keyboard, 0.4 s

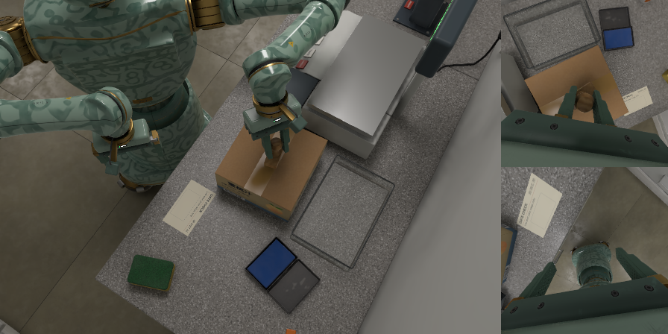R -267 911 406, 0 100 0, -97 0 -24, 110. L 61 857 400, 14 94 -32, -92 0 -40, 29. Camera 1900, 0 92 39, 100 0 0

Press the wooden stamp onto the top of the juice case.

L> d1 f1 w7 x3
